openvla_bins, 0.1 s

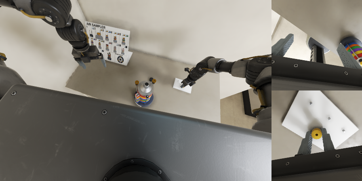R 426 -42 807, 0 40 92, 88 -44 19, 25. L -245 -147 537, 0 40 92, 99 -9 4, 110. Base. Camera 752, 0 -40 -92

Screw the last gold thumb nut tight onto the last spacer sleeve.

128 127 127 128 128 128 0 128 128 128 128 128 128 255 128 128 128
